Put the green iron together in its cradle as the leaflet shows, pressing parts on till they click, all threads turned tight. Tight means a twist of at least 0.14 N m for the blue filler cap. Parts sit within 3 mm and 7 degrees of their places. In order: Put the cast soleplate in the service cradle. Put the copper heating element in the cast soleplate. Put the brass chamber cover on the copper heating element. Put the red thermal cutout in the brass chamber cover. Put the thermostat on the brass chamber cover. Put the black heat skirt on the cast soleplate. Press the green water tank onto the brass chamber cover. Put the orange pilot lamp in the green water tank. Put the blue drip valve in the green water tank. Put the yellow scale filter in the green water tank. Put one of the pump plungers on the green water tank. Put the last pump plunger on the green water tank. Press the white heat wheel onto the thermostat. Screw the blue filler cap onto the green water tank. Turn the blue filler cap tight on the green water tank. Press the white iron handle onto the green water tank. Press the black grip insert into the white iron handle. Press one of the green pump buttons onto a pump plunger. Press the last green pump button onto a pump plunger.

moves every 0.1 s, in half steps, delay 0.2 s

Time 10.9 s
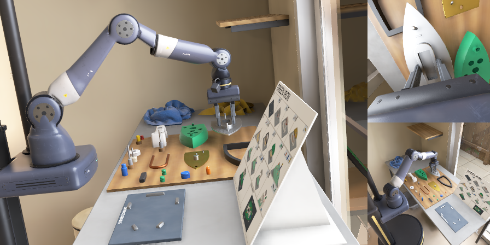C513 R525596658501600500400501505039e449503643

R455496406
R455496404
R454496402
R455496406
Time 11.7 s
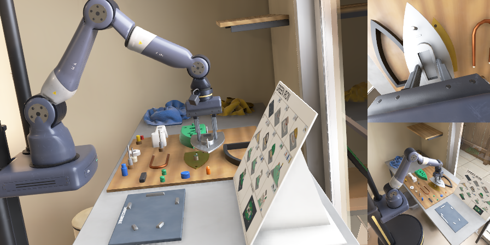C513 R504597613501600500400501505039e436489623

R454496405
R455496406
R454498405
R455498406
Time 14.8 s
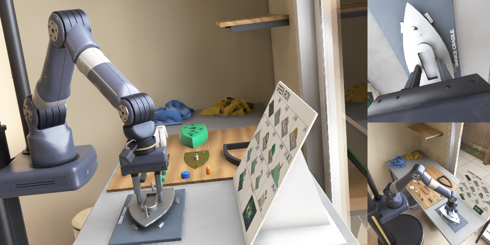C513 R463607524500600500400500505039e420498577

R499508503
R499508503
R498508501
R498508501
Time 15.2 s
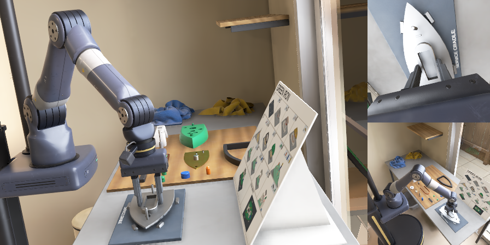C513 R463609524501600500400501504039e420498576

R498506501
hold
hold
R498496501500500500500
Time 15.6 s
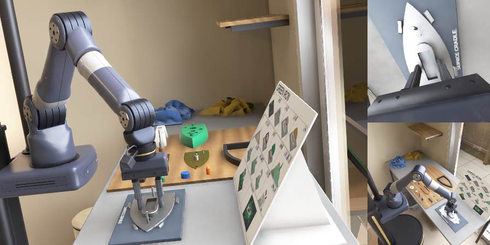C513 R463610524500600500400500504039e421499576

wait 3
R500498500500500500510
R500498500500500500508
hold
hold
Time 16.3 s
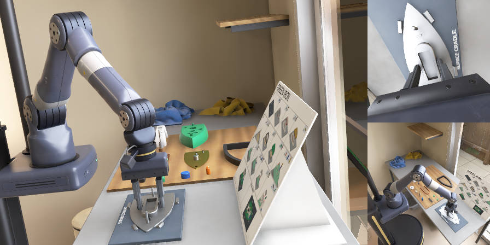C513 R463610524500600500400500504047e421499576

R499496503
R498486505499500498500
R500472516497500499527
R499458541
R501454565
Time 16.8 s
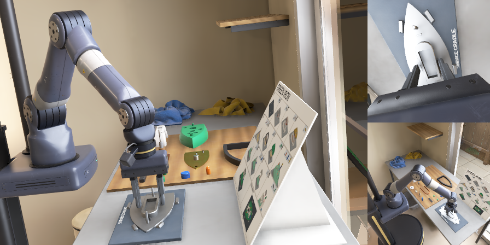C513 R463608525501600500400501504048e421498576

R500470584
R501490595
R502498601
R501498599
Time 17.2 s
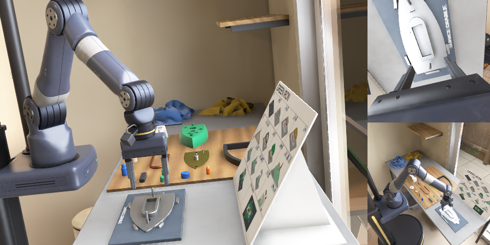C513 R463601540500600499400500504074e418490586

R499498600
R501498599
R503500598
R500500598
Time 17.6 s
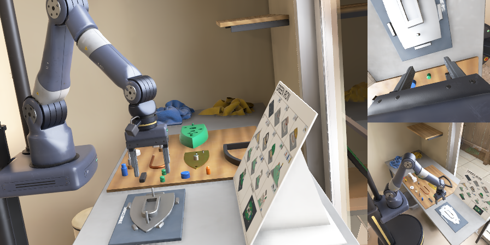C513 R463601563500600498400500504074e417483598

R501498599
R501498599
R501500599
R501500599503500501500
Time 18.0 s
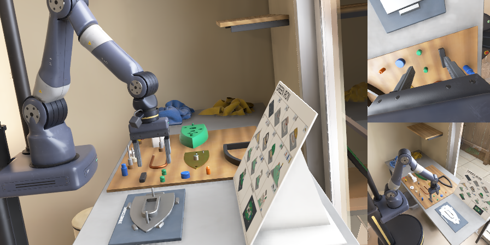C513 R464601581500600498400501504074e415479609

R501500599
R501502595
R502512589
R502520576
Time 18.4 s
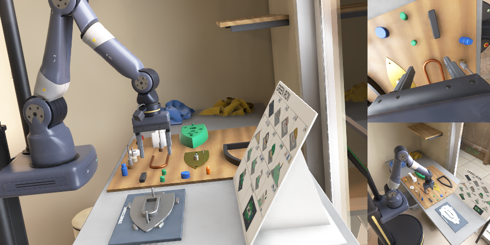C513 R464601606500600499400500504074e414476619

R501524549
R500522525
hold
hold
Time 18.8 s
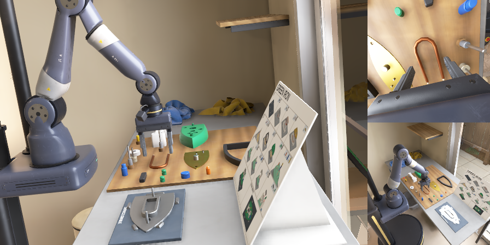C513 R464605620500600499400500504074e417477625

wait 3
R499500498
hold
R499500498
R499500498
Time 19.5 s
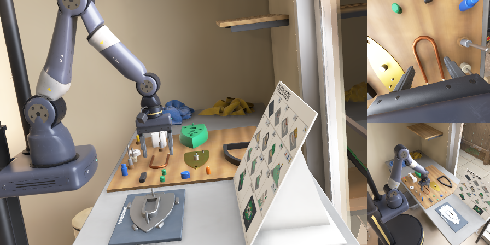C513 R464607621500600499400500504074e418478625

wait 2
R497506499
R497512499
R499516498
R500516500
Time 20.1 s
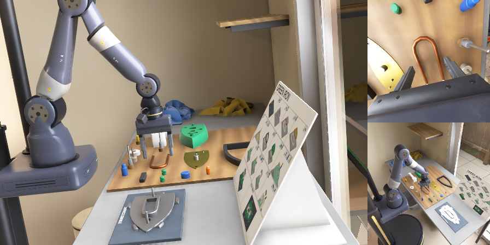C513 R464608621500600500400500504074e419478625

R500516500
R499512498
R499508498
hold
